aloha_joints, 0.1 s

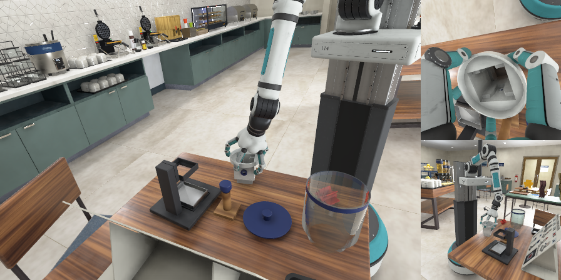R joints 2 62 100 -49 29 -5, 548 -113 844, -4 -37 -93, 66 69 -30, 102, tips 0 -62 147, 50 -16 146, 37 50 146, -31 43 146, -59 -19 147. Torso joints 849. Base. Camera 1093 398 1347, -54 -69 -48, -75 65 -10
[0.041, 1.079, 1.737, -0.863, 0.511, -0.079, 0.65, 0.000, -0.062, 0.147, 0.050, -0.016, 0.146, 0.037, 0.050, 0.146, -0.031, 0.043, 0.146, -0.059, -0.019, 0.147, 0.849, 0.000, 0.000, 0.000]

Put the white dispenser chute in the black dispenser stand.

[0.041, 1.078, 1.737, -0.863, 0.511, -0.079, 0.50, 0.000, -0.032, 0.141, 0.011, -0.004, 0.132, 0.012, 0.016, 0.136, -0.008, 0.011, 0.133, -0.018, -0.006, 0.137, 0.849, 0.000, 0.000, 0.000]
